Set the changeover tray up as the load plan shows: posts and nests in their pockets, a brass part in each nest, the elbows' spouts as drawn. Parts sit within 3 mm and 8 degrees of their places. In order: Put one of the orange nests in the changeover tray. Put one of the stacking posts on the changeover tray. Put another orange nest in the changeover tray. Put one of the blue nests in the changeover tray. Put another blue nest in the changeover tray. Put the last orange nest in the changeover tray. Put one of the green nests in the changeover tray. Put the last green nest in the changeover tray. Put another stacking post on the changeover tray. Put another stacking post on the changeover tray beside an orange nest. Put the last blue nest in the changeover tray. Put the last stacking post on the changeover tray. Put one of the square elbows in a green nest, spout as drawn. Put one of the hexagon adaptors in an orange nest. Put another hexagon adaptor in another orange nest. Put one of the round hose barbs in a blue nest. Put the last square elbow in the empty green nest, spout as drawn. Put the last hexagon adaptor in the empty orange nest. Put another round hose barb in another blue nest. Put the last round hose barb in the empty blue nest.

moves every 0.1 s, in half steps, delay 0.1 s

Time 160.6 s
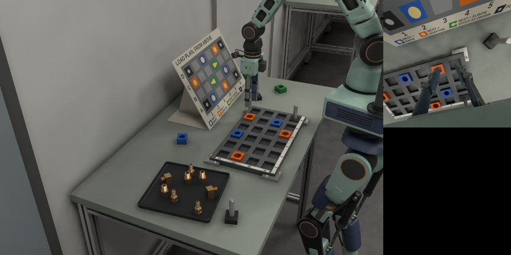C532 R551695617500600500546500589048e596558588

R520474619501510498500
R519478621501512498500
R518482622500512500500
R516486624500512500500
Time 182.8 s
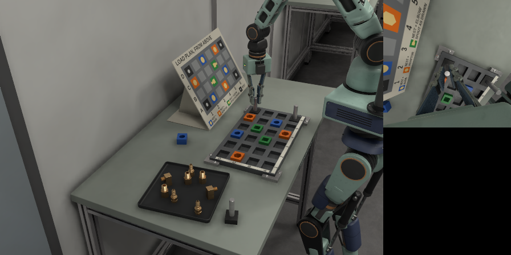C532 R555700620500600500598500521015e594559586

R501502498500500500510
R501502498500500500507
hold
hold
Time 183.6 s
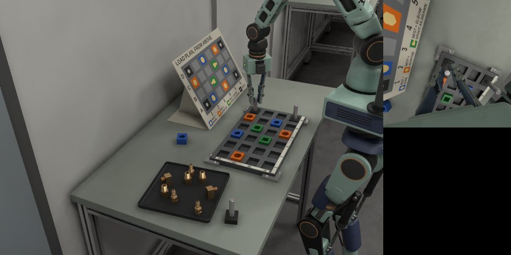C532 R555699620500600500598500521022e595559586

R495412522500498500500
R502408553500494500500
R514420582500490500500
R518436603500486500500
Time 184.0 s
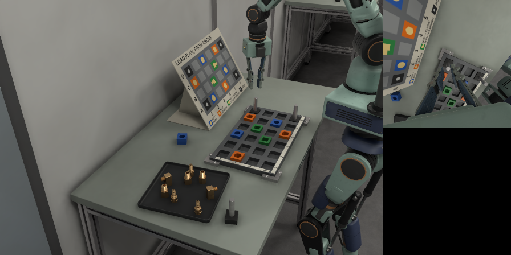C532 R555682625499600501597501523022e605552585

R516450613500482500500e501504533
R513464620501478503500e488512540
R510476621503476503500
R506486626503472503500
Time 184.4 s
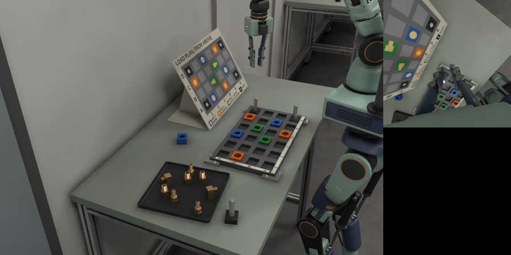C532 R558670649498600501593502536022e607553593

R496494624503470503506
R484504626505466504500
R477514623507464505500
R466522618507464505500
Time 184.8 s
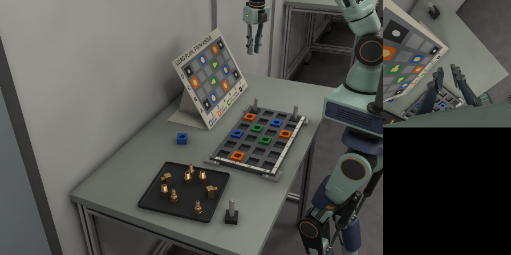C532 R558668676495600502583503556027e601560608

R454526611507462505500
R439534605508462506500
R430540596508464506500
R420542582507468505500
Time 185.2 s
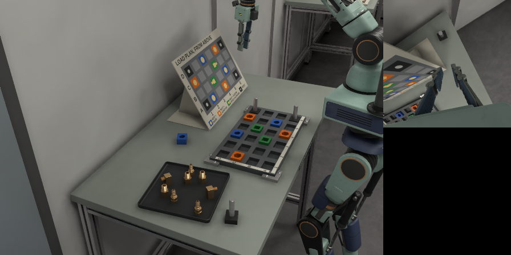C532 R548673701492600504563502577028e594576627

R413546568507474505500
R423552550507482505500
R442552534505488504500
R466544518503494503500
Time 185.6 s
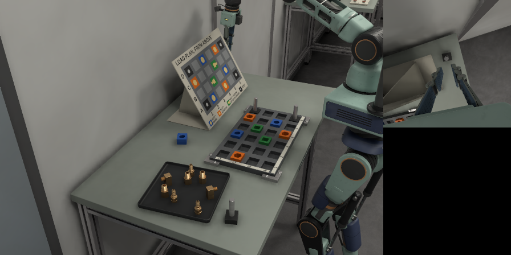C532 R531682717489599505547500588028e588601642

R487534505
R496516500
hold
R498500499
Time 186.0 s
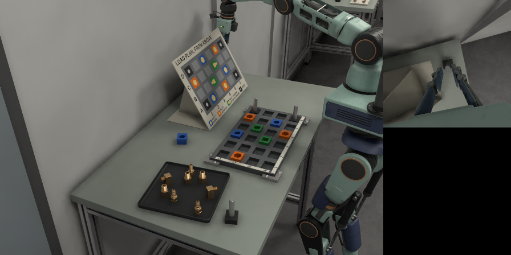C532 R527690719488599506544500590028e587610645

hold
hold
R500512500
R502528501
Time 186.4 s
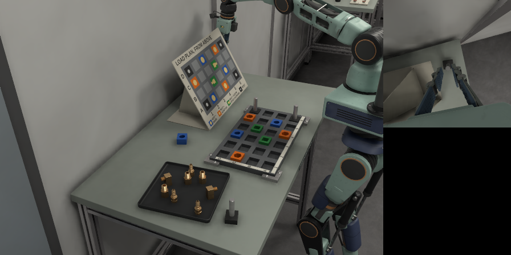C532 R527689719488599506545500590028e587610645

R502540501
R500540500
R500532500
R500520500500500500479
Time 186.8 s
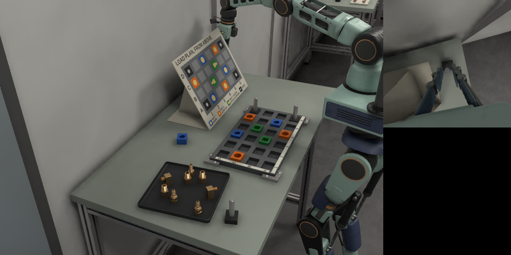C532 R527697719488599506545500590028e586613646

hold
R500502500
hold
hold
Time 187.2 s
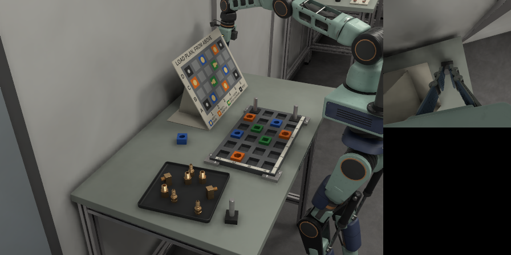C532 R527699719488599506545500590015e586614646

hold
R500498500
R500484500
R503462499
R524434490e505432478
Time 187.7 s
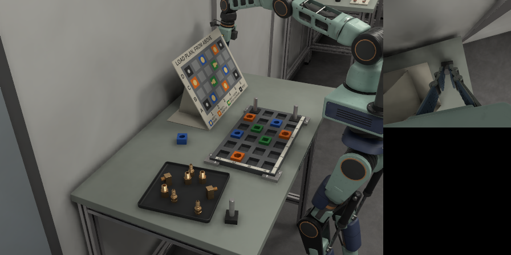C532 R527698719488599506545500590015e586613646

R550416480e514392462
R570412462
R582418448
R583428431
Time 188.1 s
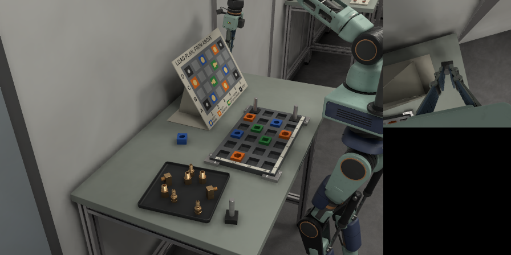C532 R537682715487599507544500590015e590592638

R576438417
R560452402499498497500
R542462388
R520476378497498497500
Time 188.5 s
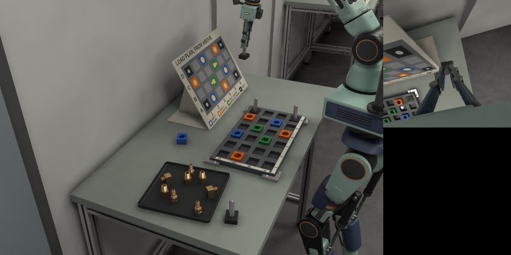C532 R553669697486599507544499590015e601566622

R504486376
R488496372497498497500
R480500372498496499500
R473506372498496499500
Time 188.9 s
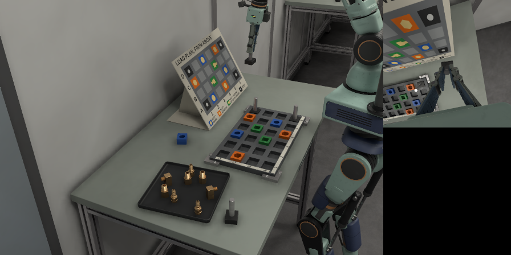C532 R555666670487599507543500590015e609554605

R470510375
R465514375498496499500
R465516377
R462516378500496500500
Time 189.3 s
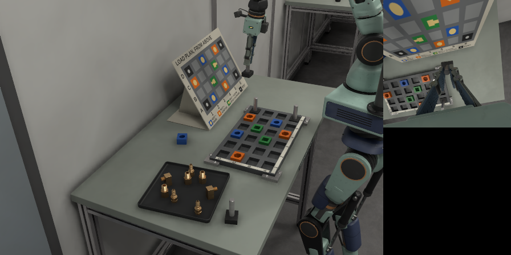C532 R549668642487599506540500592015e614550593

R459518379
R459520379498496499500
R460522382
R459524381498496499500
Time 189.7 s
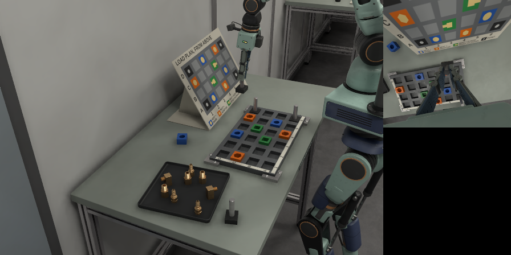C532 R541672615487599506538499593015e612549585

R459524381500496500500
R459526379e469516450
R461526380499498502500
R460528382499496502500
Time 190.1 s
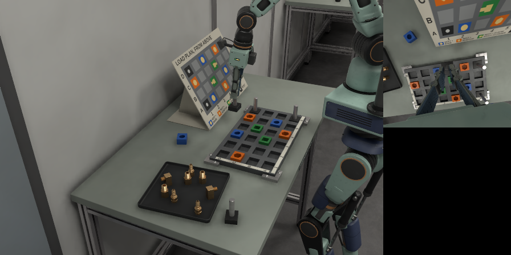C532 R532678588488599506536499593015e606552576

R460530382
R462534384499496502500
R464536390
R475540403
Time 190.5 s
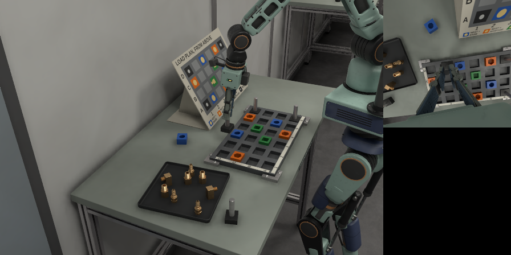C532 R524684562487599505534499594015e597558564

R488540424
R498534454
R501524481
R502512496
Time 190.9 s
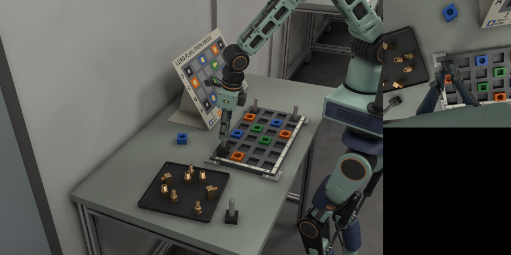C532 R520693545487599505533499594015e592565555

R500504500
hold
hold
hold
R498500506499498497500
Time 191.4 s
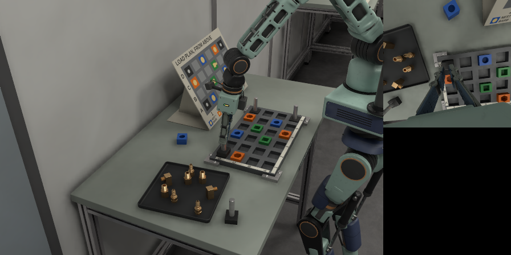C532 R520695544487599505533500594015e591566555

R495502507
R496506505
R500508500
R500510500
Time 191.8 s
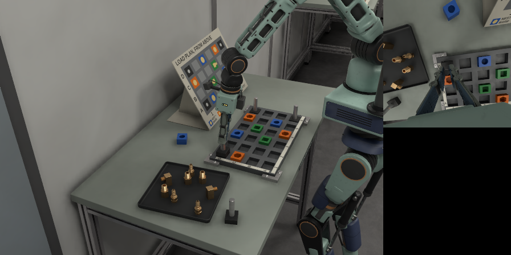C532 R520695545488599504532500595015e590567556

R500510500
R500508500
R500508500
R500510500
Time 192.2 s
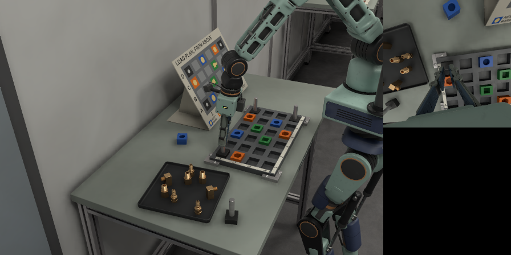C532 R520697545488599504532500595015e589568555

R500508500
R500504500
hold
hold
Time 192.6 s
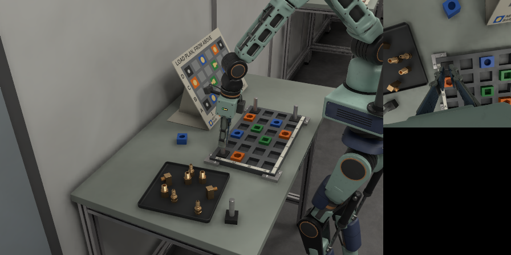C532 R520699545488599504532500595015e588568555

R500502500500500500510
R500502500500500500507
hold
hold
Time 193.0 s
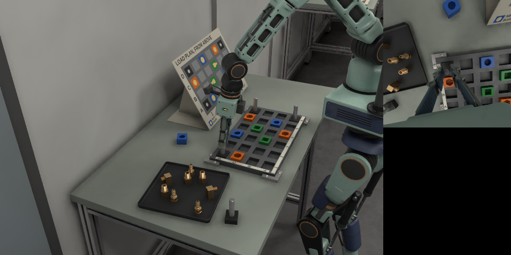C532 R520699545488599504532500595022e588568555

R500490500
R500474500
R497454503
R489432506
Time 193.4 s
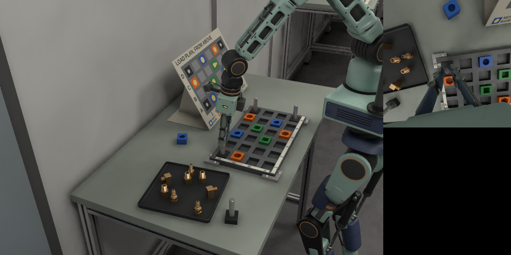C532 R520695545488599504532500595022e589567555

R469436522500494496500
R442460550499488493500
R422494572498484490532
R414518581498480488500
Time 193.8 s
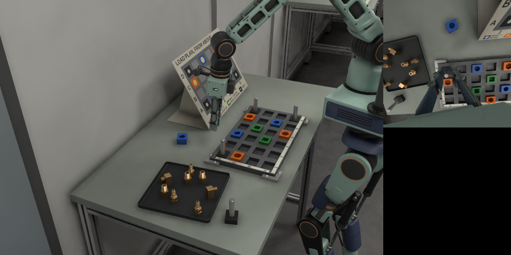C532 R511684553490599503527500596022e590565561

R410536580498478490500e417578543
R411552573497478492500e418594542
R419560559498482495500
R431562545498486495500
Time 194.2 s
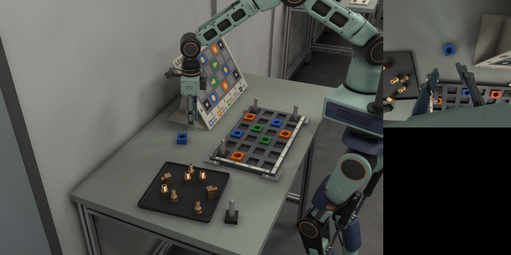C532 R491692569499600501511499599054e572582571

R454552526498492499500
R476540512
R491522501501500503500
hold
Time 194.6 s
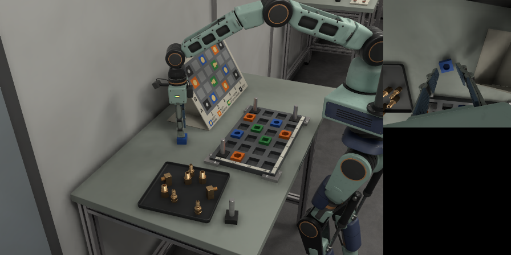C532 R482702575501600500506500600054e562599576

hold
hold
hold
R500512500
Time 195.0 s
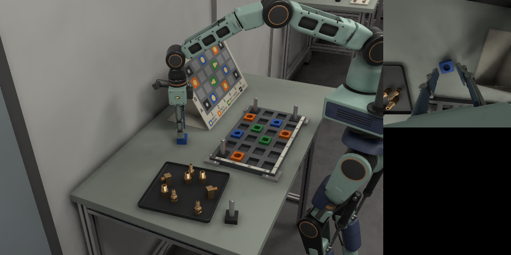C532 R482703574500600500506500600054e562599575

R501524498
R501524498
R499518497499502502476
hold
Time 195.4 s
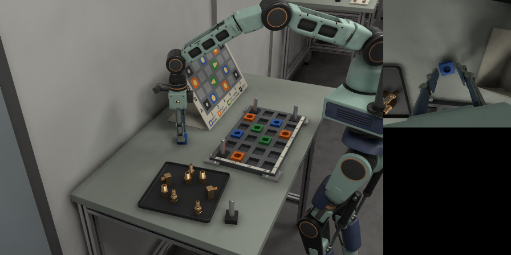C532 R482707574500600500506500600054e561601575

R502504501500500500500
hold
hold
hold
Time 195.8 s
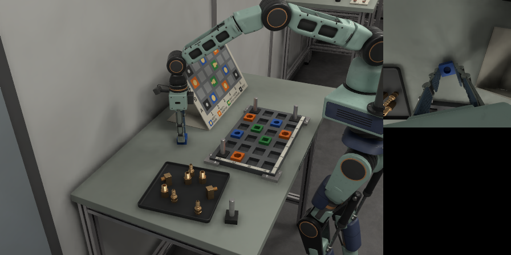C532 R482708574500600500507500600041e561601575

R500498500
R503484499
R512470498
R542456492500502500500
R578452485500506500500
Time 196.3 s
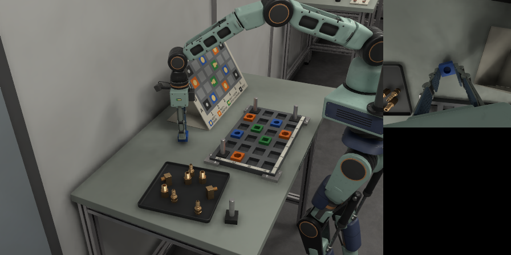C532 R485704574500600500507500600041e562598575

R603458476500508500500
R614470470501510498500
R618478467502514496500
R618484462500516496500
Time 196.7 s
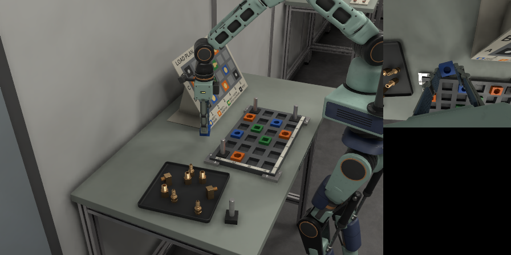C532 R508696568498600500513500599041e576576572

R617490458500518496500
R616494455502520496500
R617498449501522498500
R614502444501522498500
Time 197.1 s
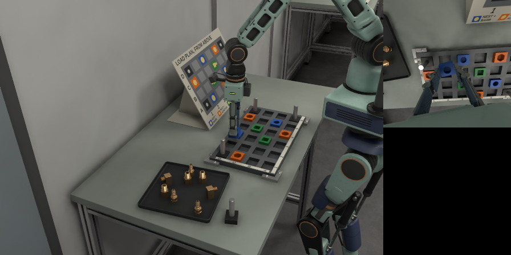C532 R533694559499600500527500596041e591563567

R610510440501520498500
R603516441501518498500
R584524448499512497500
R565530458499508497500
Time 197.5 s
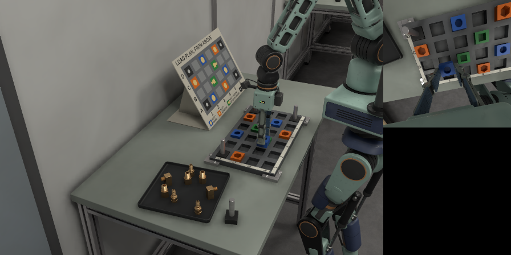C532 R557697546499600501541500591041e603556560

R534530475
R515526491
R505516498
R500504500
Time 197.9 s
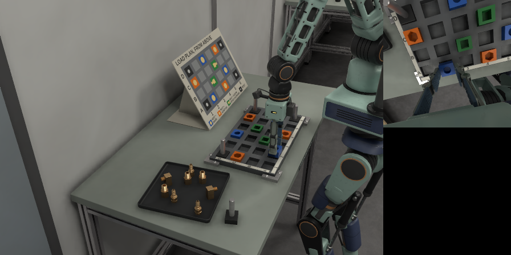C532 R564703542500600500543500590041e603557556

hold
hold
R500500500500502500500
R497502501
R495502502
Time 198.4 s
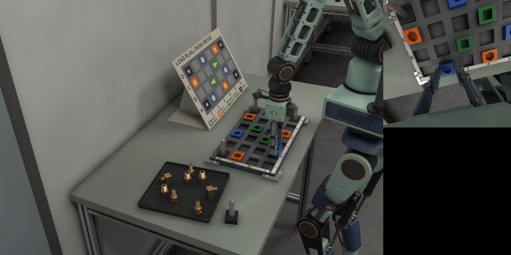C532 R564703542500600500544500590041e603558556

R495506502
R499508502
R500510500
R500510500
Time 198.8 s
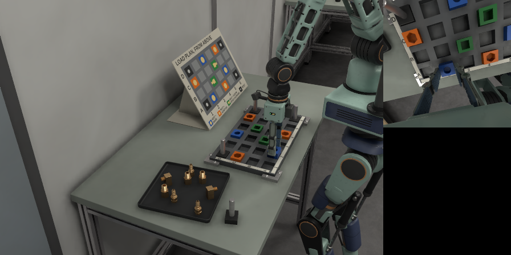C532 R563704542500600500544500590041e602558556

R500508500
R500508500
R500510500
R500510500
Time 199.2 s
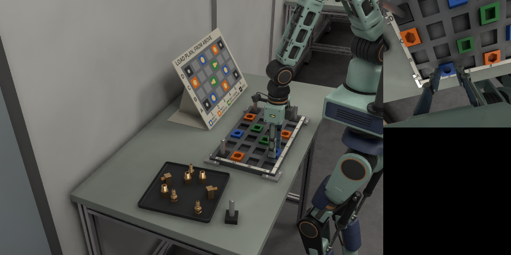C532 R563706542500600500544500590041e600559555

hold
hold
R500500500
hold
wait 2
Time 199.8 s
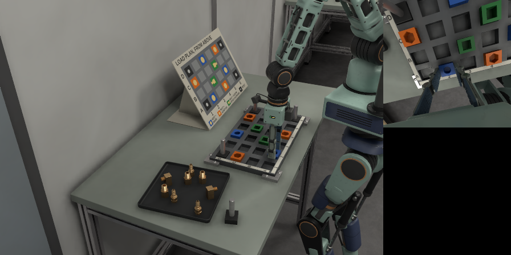C532 R563707542500600500544500590041e599560555

R500500500500500500510
R500500500500500500507
hold
hold
R498494499
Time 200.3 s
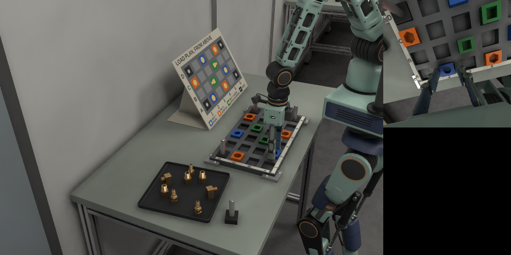C532 R563707542500600500544500590048e599560555

R497480497
R492462484
R477448456
R460444429
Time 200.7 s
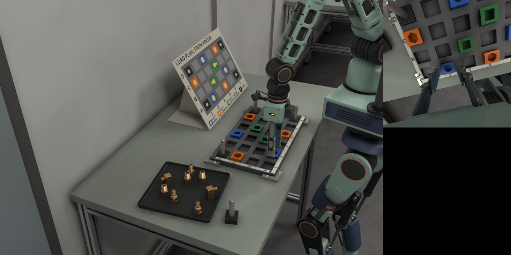C532 R562703541500600500544500590048e602558556

R451452415
R446460410
R445468408500498500500
R444474405499498502480
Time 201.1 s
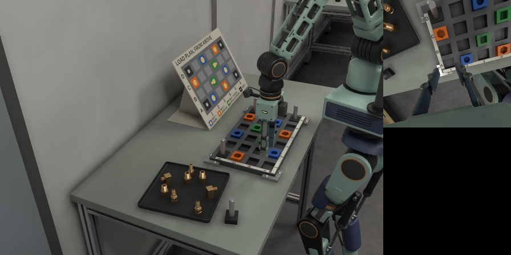C532 R553692524500600500544500590048e605559550

R442480404499498502500
R442484406
R442488406497496501500
R442494404
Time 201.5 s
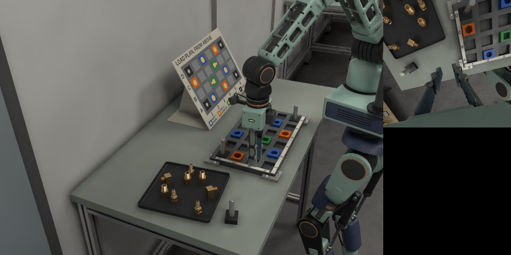C532 R540686503500600501543499590029e599567541

R442500404499498502500
R444506405499498502500
R451514415497496501500
R459520431
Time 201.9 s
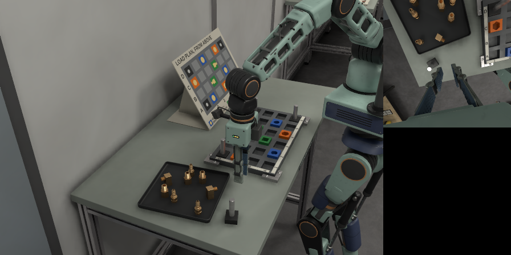C532 R528686482500600501541499591028e591582530

R474522459
R485518479
R494508493499500502500
hold
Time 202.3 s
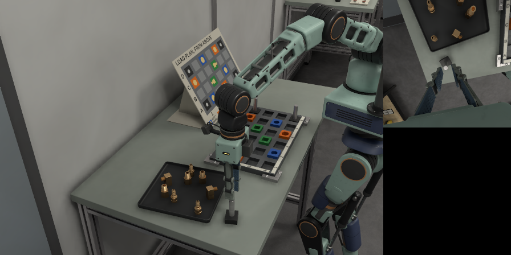C532 R522690472500600500540500592028e586595525

hold
R499512497
R499526497
R499538497
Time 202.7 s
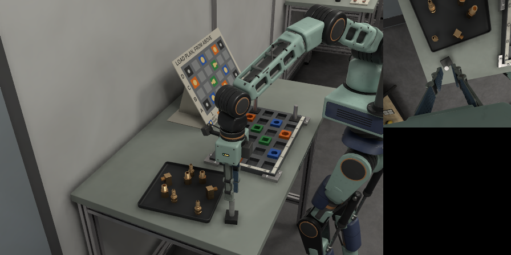C532 R522691471500600500540500592028e586596524

R501542498
R499532497
R500520500500500500478
hold
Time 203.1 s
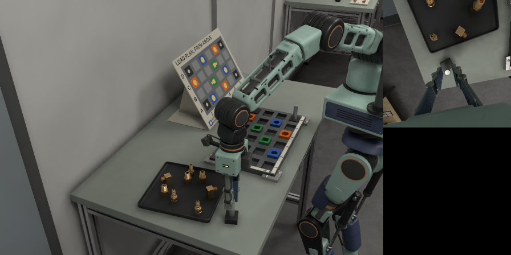C532 R521699471500600500540500592028e584600523

R500502500
R500500500
hold
hold
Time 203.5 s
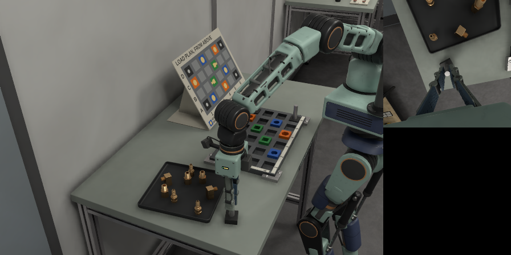C532 R521700471500600500540500592015e584600523

R500498500
R503484503
R506468511
R524460542499504502500
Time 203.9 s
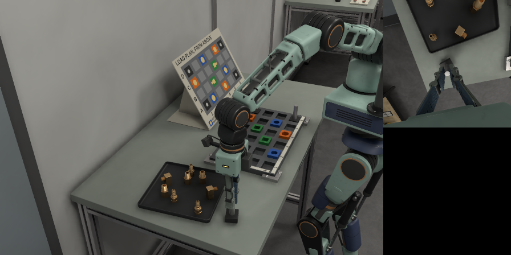C532 R522698471500600500540500592014e584599523

R545462575500510500500
R561466599500514500500e548394546
R565474609501518498500e551404549
R570482612502520496500
